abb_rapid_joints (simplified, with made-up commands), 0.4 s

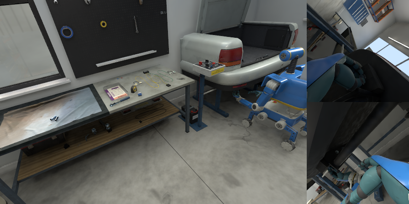R joints -26 18 -35 123 85 -15 7, 346 46 97, 12 99 0, 99 -12 0, 96, tips 15 -12 123, 21 106 124, 4 106 125. L joints 10 5 -19 73 46 103 89, 453 245 190, 0 1 100, -19 -98 1, 9, tips 16 -34 124, 24 -59 125, 6 -56 123. Torso joints 109. Base. Camera -695 2000 1262, 77 -37 -52, -48 -87 -10
T_ROB_R: MoveAbsJ [-25.7,17.9,-34.7,122.7,84.9,-15.1,6.5], v10, fine, tool0;
T_ROB_R: g_MoveTo 96.0;
T_ROB_R: Set_thumb [14.9,-12.4,122.7];
T_ROB_R: Set_index [21.2,105.9,123.7];
T_ROB_R: Set_middle [3.8,106.1,125.5];
T_ROB_L: MoveAbsJ [9.6,4.8,-19.1,73.2,46.1,103.1,89.0], v10, fine, tool0;
T_ROB_L: g_MoveTo 9.2;
T_ROB_L: Set_thumb [16.0,-33.6,123.8];
T_ROB_L: Set_index [24.2,-59.2,124.9];
T_ROB_L: Set_middle [6.5,-56.3,123.5];
Set_torso [109.2];
Set_base [0.0,0.0,0.0];

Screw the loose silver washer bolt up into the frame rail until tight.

T_ROB_R: MoveAbsJ [-25.7,17.9,-34.7,122.6,85.0,-15.1,6.4], v10, fine, tool0;
T_ROB_R: Set_index [21.2,106.3,124.8];
T_ROB_L: MoveAbsJ [3.6,14.0,-28.2,83.7,50.6,90.7,106.1], v150, fine, tool0;
T_ROB_L: g_MoveTo 15.5;
T_ROB_L: Set_thumb [16.1,-30.7,123.7];
T_ROB_L: Set_index [24.2,-62.1,124.8];
T_ROB_L: Set_middle [6.5,-60.6,123.7];
Set_base [-0.1,-0.1,0.0];
